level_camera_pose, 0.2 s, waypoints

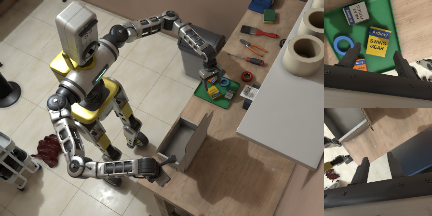R -110 1340 461, 20 97 16, 62 0 -78, 40. L 139 1491 1001, 12 97 -23, -88 -1 -48, 72. Base. Camera 1560, -7 86 50, 100 9 0
R472835365520597516562500422040 L535873500512597477412499452072 B500500500

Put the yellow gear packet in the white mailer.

L537884497512597477413500451072
